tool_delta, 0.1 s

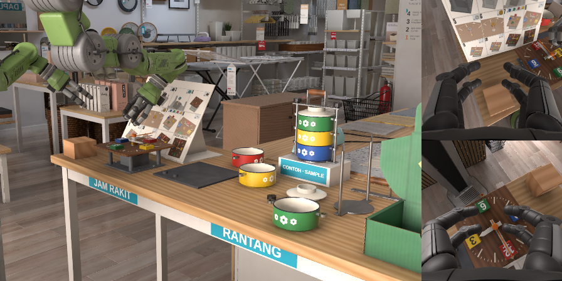R -276 305 1662, -61 77 -18, -28 0 96, 38, tips 18 -27 131, 18 26 131, -18 26 131, -18 -26 131. L -462 258 1851, 72 64 26, 34 -1 -94, 40, tips 18 28 146, 18 -28 146, -18 -28 146, -18 28 146. Base. Camera 462, 0 22 98, 100 0 0

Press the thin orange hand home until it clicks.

R492478472485505519522t500489508i500511507m500511508r500488507 L500500500500500500501t500500500i500500500m500500500r500500500 B500500500
